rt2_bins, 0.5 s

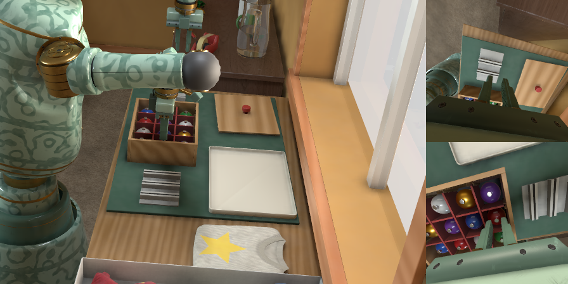R 374 -107 851, 0 0 -100, -29 -96 0, 20. L 511 239 958, 0 0 -100, 96 -28 0, 20. Base. Camera -31 -1631 1768, 29 81 -51, 95 -29 9

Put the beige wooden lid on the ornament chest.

0 121 65 174 127 128 128 210 128 128 128 128 128 128 208 128 128 128
